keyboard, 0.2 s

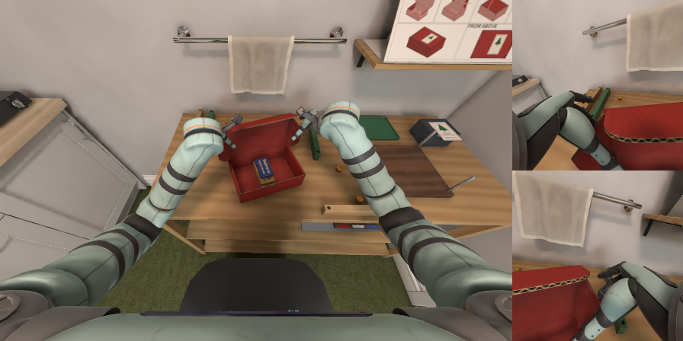R 143 392 455, -46 84 29, 46 -5 89, 72, tips 10 -20 99, 18 89 104, 4 39 101. L -105 388 408, 36 84 41, 70 5 -72, 78, tips 10 19 99, 20 -102 98, 3 -42 101. Base. Head 0 50. Camera 584, 0 82 57, 100 0 0

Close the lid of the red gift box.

R> d1 w1 q1 x1 thumb 0 2 0 middle 0 1 0 L> a1 s2 x2 middle 0 1 0
